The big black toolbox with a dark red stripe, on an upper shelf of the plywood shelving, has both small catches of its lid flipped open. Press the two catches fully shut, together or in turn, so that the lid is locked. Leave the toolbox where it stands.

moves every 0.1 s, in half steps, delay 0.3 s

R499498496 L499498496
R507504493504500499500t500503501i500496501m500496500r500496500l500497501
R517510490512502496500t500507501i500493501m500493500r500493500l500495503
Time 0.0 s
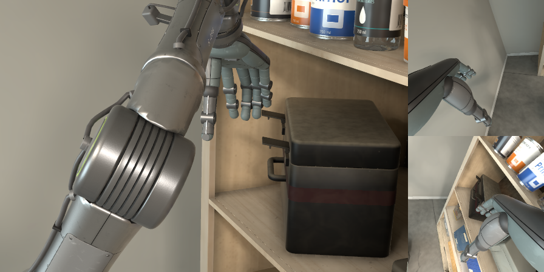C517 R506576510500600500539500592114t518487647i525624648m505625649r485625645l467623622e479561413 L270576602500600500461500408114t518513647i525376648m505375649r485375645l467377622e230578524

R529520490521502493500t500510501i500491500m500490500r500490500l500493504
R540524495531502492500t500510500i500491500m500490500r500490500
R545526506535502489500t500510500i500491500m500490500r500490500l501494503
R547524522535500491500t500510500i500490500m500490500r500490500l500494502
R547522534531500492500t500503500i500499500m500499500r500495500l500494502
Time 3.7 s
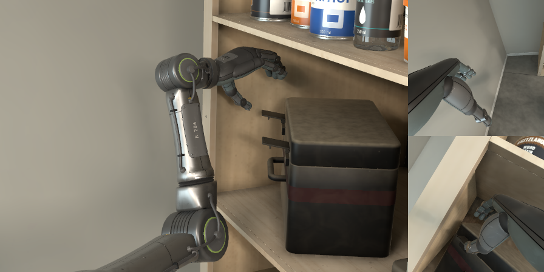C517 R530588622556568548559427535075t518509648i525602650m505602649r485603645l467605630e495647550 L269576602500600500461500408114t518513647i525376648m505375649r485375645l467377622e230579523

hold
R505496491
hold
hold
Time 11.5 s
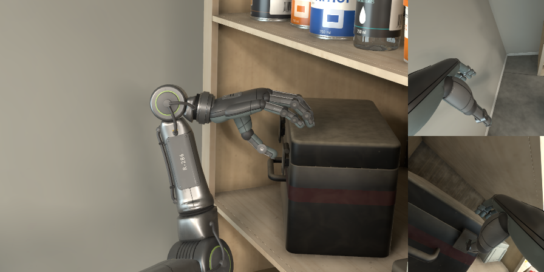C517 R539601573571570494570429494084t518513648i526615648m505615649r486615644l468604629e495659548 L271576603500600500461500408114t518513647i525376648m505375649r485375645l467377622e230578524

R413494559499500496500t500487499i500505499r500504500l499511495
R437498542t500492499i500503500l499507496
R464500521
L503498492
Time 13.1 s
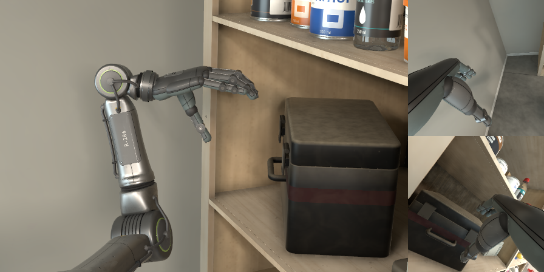C517 R511595589573568494568427494114t518487647i525625648m505625649r485625644l467623622e468654563 L269576603500600500461500408114t518513647i525376648m505375649r485375645l467377622e230578523

hold
hold
hold
hold
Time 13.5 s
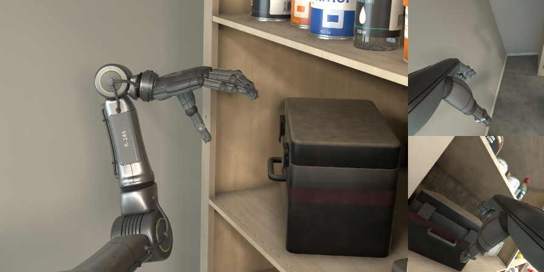C517 R511595589573568494568427494114t518487647i525625648m505625649r485625644l467623622e468654563 L269576603500600500461500408114t518513647i525376648m505375649r485375645l467377622e230578523

done
